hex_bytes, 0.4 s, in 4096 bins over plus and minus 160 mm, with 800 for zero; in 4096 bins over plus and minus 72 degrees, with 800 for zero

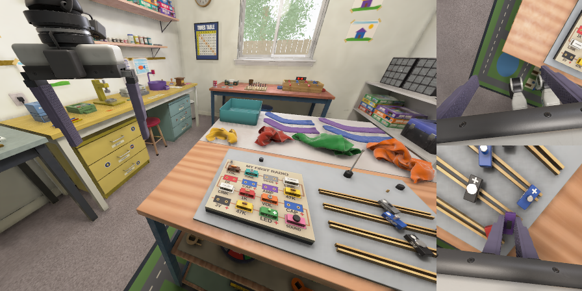R 579 396 136, 4 99 11, 98 -6 17, 20. L -236 152 284, 0 100 0, 97 0 22, 128. Base. Camera 429, 0 53 85, 100 0 0

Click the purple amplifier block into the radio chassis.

8068037C3800800800FFC800800800800800800000800800800
